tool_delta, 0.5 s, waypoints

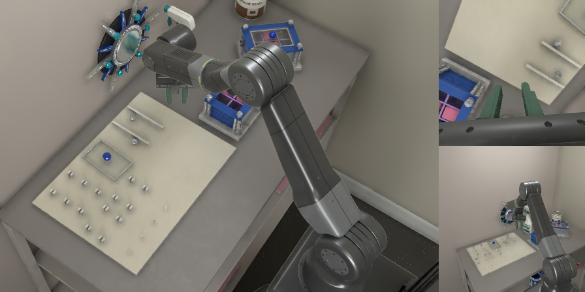R -20 1289 1006, 1 100 -1, -100 1 -4, 30. Base. Camera 1445, 6 83 55, 100 -8 0

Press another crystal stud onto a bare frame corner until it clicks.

R546594508499499562500 B500500500
